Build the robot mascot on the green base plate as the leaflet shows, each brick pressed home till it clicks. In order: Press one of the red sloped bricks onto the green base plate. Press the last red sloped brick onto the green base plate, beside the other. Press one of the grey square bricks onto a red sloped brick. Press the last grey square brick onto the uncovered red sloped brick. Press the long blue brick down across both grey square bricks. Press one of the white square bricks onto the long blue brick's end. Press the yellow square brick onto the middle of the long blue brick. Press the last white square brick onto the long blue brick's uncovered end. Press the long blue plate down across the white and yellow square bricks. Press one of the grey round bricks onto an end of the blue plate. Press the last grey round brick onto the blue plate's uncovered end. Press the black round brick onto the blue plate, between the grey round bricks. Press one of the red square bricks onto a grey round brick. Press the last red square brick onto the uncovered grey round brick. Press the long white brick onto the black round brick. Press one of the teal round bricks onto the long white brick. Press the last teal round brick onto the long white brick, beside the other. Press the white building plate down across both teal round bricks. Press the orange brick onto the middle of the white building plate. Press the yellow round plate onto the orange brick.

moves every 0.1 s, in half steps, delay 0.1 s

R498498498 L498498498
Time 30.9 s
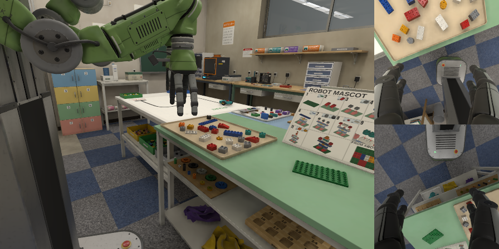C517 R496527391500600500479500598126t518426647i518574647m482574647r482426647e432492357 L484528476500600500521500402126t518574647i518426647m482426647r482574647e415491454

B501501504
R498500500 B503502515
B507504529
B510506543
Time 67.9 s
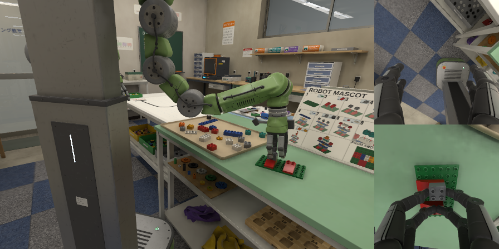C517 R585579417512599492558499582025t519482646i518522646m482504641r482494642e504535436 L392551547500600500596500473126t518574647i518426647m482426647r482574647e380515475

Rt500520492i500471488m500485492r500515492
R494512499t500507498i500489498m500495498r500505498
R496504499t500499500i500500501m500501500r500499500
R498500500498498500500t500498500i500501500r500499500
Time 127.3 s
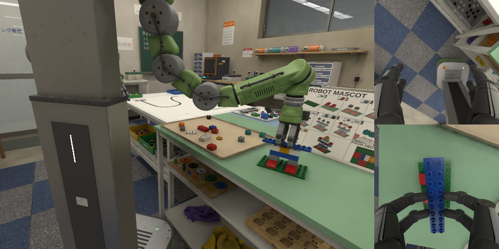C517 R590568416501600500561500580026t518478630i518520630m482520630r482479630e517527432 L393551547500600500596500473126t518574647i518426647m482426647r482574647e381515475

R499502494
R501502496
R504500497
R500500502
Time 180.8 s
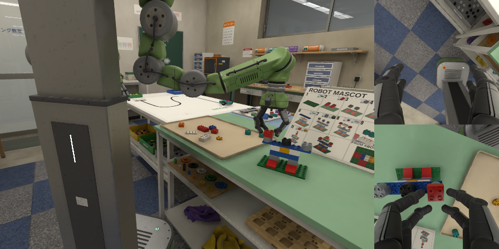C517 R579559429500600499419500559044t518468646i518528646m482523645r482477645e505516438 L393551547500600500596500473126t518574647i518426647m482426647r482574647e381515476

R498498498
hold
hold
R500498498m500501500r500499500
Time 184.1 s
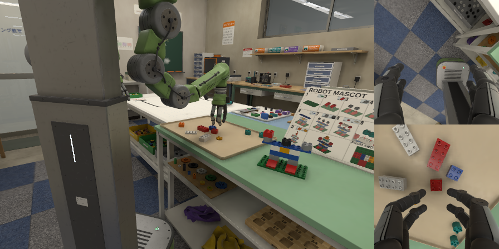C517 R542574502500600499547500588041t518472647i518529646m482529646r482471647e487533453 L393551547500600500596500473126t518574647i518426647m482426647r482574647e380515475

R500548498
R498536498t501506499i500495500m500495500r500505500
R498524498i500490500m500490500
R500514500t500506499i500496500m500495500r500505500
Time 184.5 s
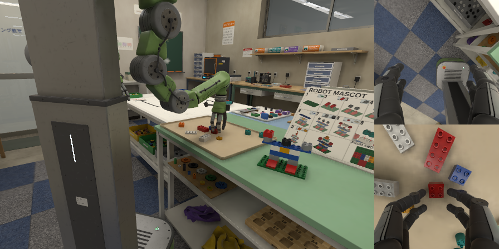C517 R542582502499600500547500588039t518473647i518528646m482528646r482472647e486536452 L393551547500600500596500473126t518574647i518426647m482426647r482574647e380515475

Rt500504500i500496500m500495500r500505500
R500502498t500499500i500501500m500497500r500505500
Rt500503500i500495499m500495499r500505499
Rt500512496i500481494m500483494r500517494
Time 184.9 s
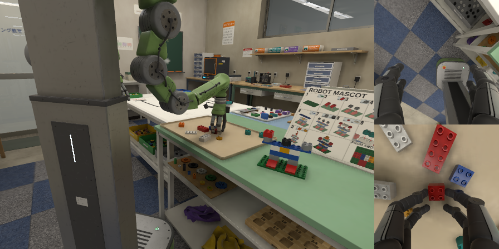C517 R542584502499600500547500588030t519477646i518523646m482521646r482478647e486537452 L393551547500600500596500473126t518574647i518426647m482426647r482574647e380515475

Rt500521491i500470487m500473487r500526487
Rt500520492m500478489r500522490
R498488498t500522490i500469485m500485492r500515492
R498472498t500522490i500467484m500485492r500515492
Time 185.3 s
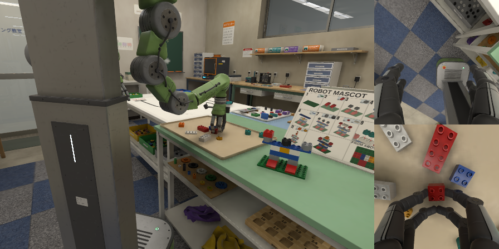C517 R542585502499600500547500588026t519479646i518521646m482505640r482494640e486537452 L393551547500600500596500473126t518574647i518426647m482426647r482574647e380515475

R504452491t500523490r500515492
R512436479
R526430456500502500500
R545432430
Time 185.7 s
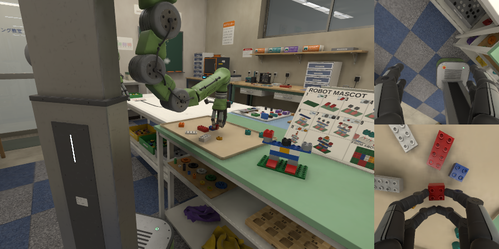C517 R544574499500600501547499588025t519480646i518521646m482505640r482494640e487532452 L393551547500600500596500473126t518574647i518426647m482426647r482574647e380515475

R557440411498504500500
R563446401498504500500
R564450397498504500500
R564452395498504500500
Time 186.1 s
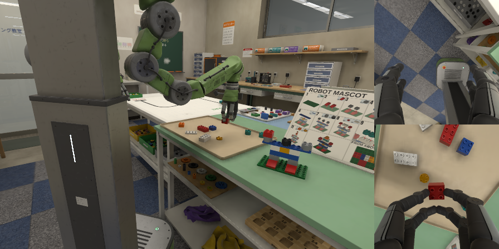C517 R556562481500600501549499587025t519480646i518521646m482505640r482494640e491523449 L393551547500600500596500473126t518574647i518426647m482426647r482574647e380515475

R566454394498506500500
R566456394
R568460392498504498500e543446479 Le500502500
R567470390498504498500
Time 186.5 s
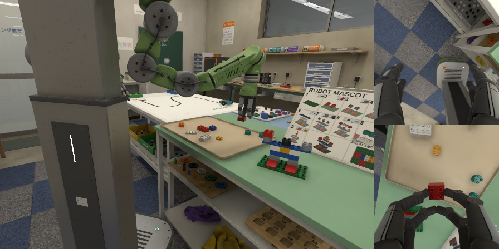C517 R570552460499600501552500586025t519480646i518521646m482505640r482494640e500513446 L393551547500600500596500473126t518574647i518426647m482426647r482574647e380515475

R569480388500506498500
R569492388
R571496387498504498500
R569500388498504498500
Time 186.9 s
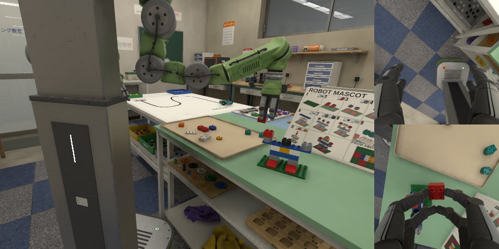C517 R585549437498600501554500584025t519480646i518521646m482505640r482494640e514508439 L393551547500600500596500473126t518574647i518426647m482426647r482574647e380515475

R568500392499504496500
R561500400499504496500
R553498409497504496500
R545498423497504496500
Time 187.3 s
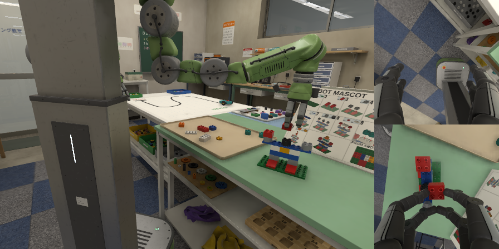C517 R597550418498600501556500583025t519480646i518521646m482505640r482494640e524505432 L393551547500600500596500473126t518574647i518426647m482426647r482574647e380515475

R536498439
R526500456
R515498472
R506498489
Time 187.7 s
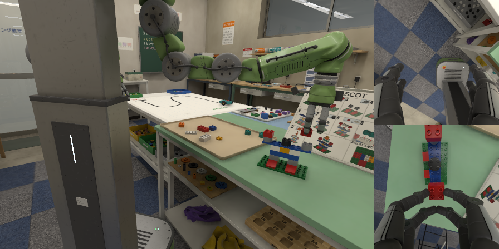C517 R605550405499600501558500582025t519480646i518521646m482505640r482494640e533501425 L393551547500600500596500473126t518574647i518426647m482426647r482574647e380515475

hold
hold
R498512500500502498500
R496526499
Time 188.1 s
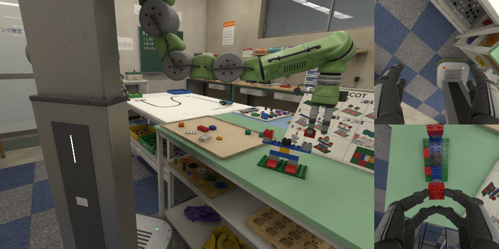C517 R606550403500600500558500581025t519480646i518521646m482505640r482494640e533502425 L393551547500600500596500473126t518574647i518426647m482426647r482574647e380515475

R496530499
R498524498
R500514500
R500506502
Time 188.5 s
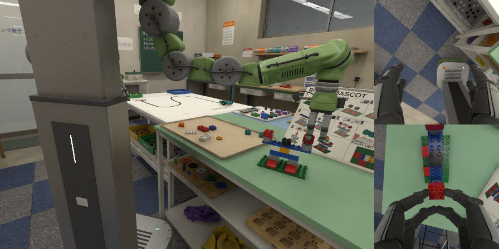C517 R606556403500600500559500581025t519480646i518521646m482505640r482494640e533505425 L393551547500600500596500473126t518574647i518426647m482426647r482574647e380515475

R498500502
R495500503
R494500501
R493500497
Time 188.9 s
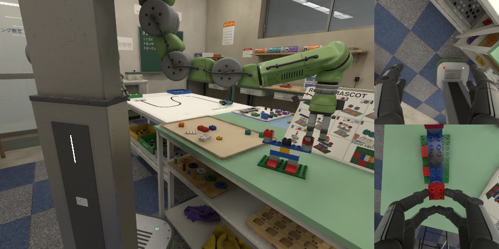C517 R606556404500600500559500581025t519480646i518521646m482505640r482494640e533505425 L393551547500600500596500473126t518574647i518426647m482426647r482574647e380515475

R495500495
R499500494
R501500496
R504500497
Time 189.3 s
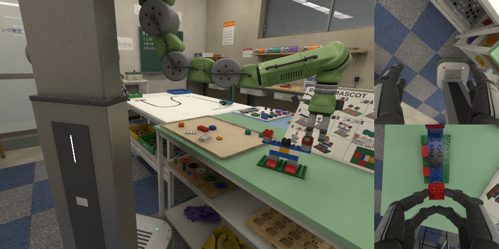C517 R606557403500600500559500581025t519480646i518521646m482505640r482494640e532505425 L393551547500600500596500473126t518574647i518426647m482426647r482574647e380515475

R502500502
R499502506
R496506503
R494510501
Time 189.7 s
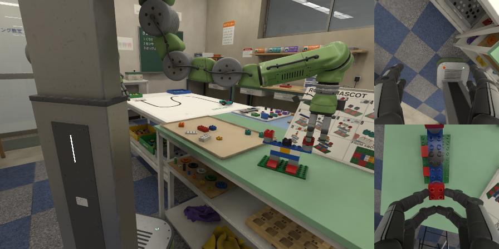C517 R606557403500600500559500581025t519480646i518521646m482505640r482494640e533505425 L393551547500600500596500473126t518574647i518426647m482426647r482574647e380515475

R494516499
R494522499500502502500
R494524499
R494526501500500502500
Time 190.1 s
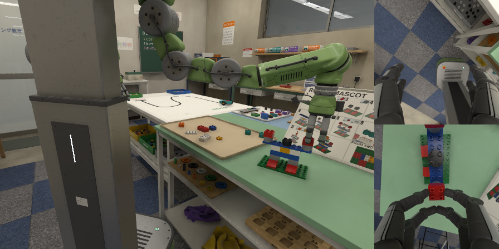C517 R606558403500600500559500581025t518480645i518521645m482505640r482494640e533506425 L392551547500600500596500473126t518574647i518426647m482426647r482574647e381515475

hold
Rt500517493i500474489m500488494r500512494
R494514501t500506498i500490498m500496498r500504498
R496504501500500500500t500499500i500500501m500501500r500499500
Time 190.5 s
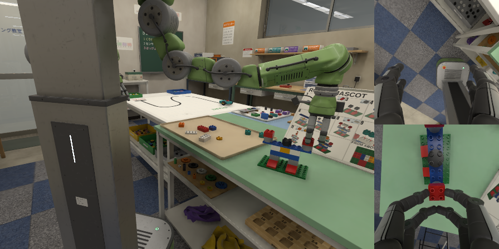C517 R606558403500600500559500581025t518480645i518521645m482505640r482494640e533506425 L392551547500600500596500473126t518574647i518426647m482426647r482574647e381515475

R498500500t500499500i500500501m500501500r500499500
R498496500t500498500i500501500m500501500r500499500
Rt500498500i500501500m500502500r500498500
Rt500494500i500505499m500508501r500492501
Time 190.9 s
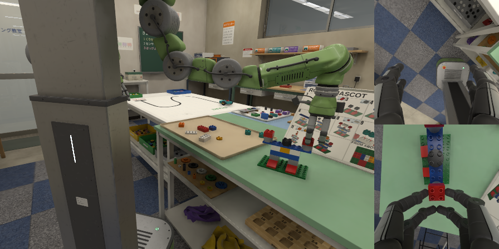C517 R606558403500600500559500581030t518478645i518523646m482507641r482492641e533506425 L393551547500600500596500473126t518574647i518426647m482426647r482574647e380515475

R498496498t500493501i500507500m500516504r500485504
Rt500495501i500505500m500517504r500484504
R498494500t500499501i500502501m500514504r500488504
R493476504r500493502
